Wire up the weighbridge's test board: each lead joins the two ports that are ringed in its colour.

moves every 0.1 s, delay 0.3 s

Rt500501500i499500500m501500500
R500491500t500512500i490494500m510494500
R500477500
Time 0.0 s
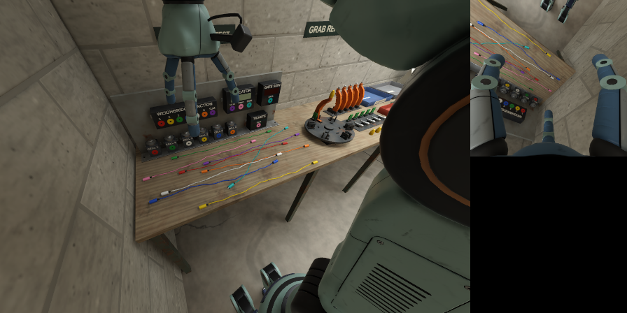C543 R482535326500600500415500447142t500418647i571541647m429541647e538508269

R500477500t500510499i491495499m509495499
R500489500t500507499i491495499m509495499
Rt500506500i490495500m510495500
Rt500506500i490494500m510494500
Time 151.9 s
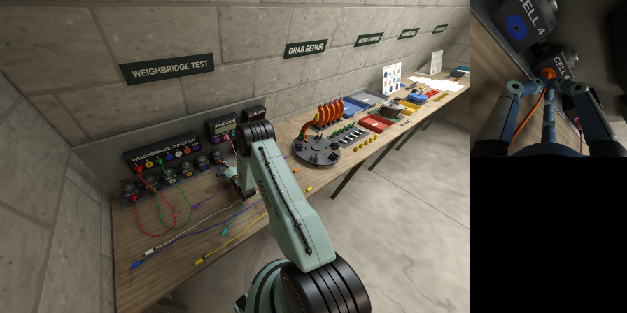C543 R480667409448516584570451552002t500491646i504503644m489507646e514570346

R501500498
hold
hold
hold
Rt500503498i501500499m506496496
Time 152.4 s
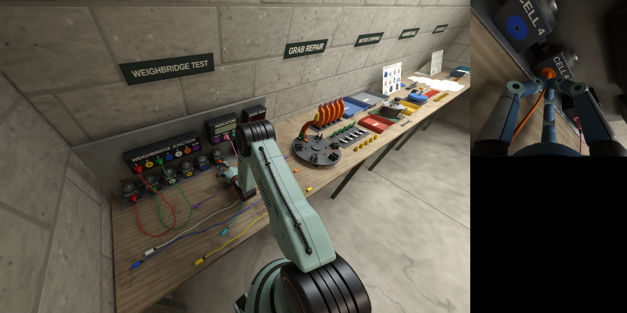C543 R481667408448516584570451552002t500490646i504503644m490507647e515570346

Rt500496499i507504501m499499498
Rt500492500i512506502m495502500
Rt500491501m494503501
R500500500t500494501
hold
Rm499500500
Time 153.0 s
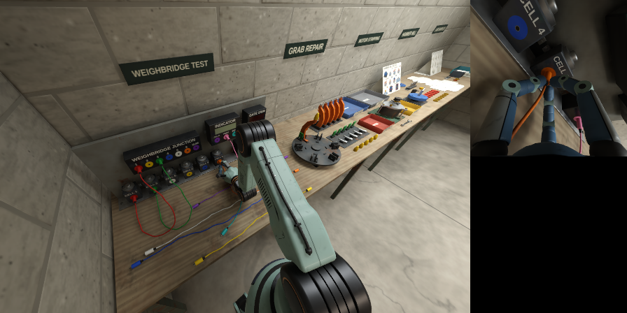C543 R481667408448516584570451552015t500483646i513508646m486508646e515570346

R500499499
R503496494
R505493487
R503492476498500499500
R500491467497500498500
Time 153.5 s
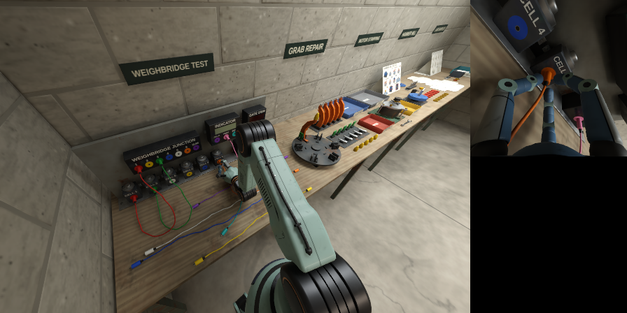C543 R481667408448516584570451552021t500481647i516509646m484509647e515570346

R498490458495499497500
R496486454494497496500
R493474461494492495500
R489462471494487495500
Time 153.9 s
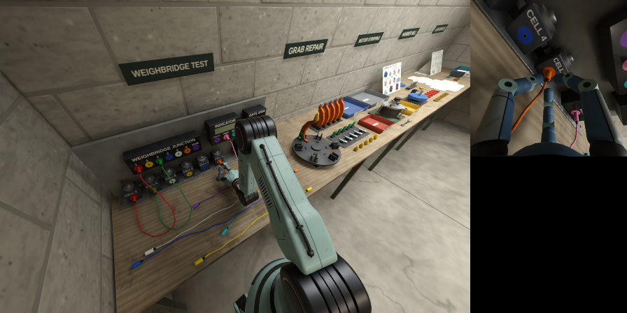C543 R482663396448520583569451554021t500481647i516509646m484509647e513562342

R487457478494483496500
R486459481494482496500
R484466479496481495500
R482472475497480495500
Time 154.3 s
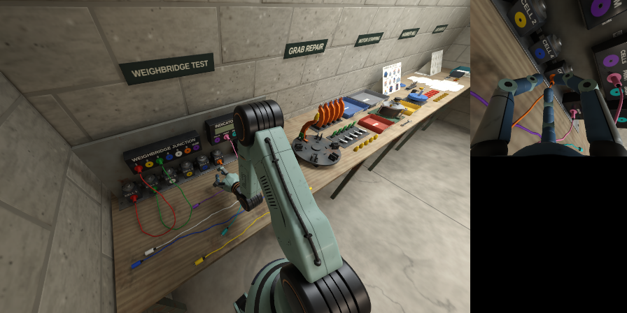C543 R478651380439531573557452567021t500481647i516509646m484509647e517541330

R481481471497480496500
R479488468497481496500
R476496463498480496500
R475503459498480496500
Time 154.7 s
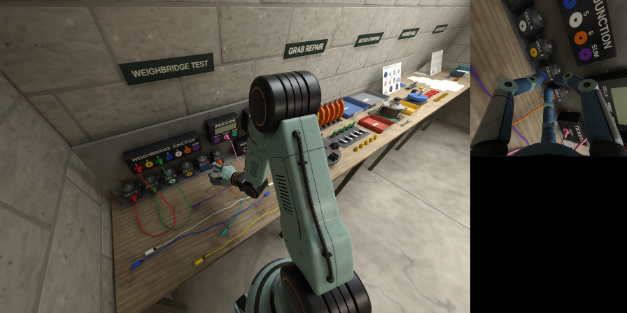C543 R472638371426538555536453581021t500481647i516509646m484509647e522529319

R474508457498480497500
R474509456499480497500
R474510456499480497500
R473511457499481497500
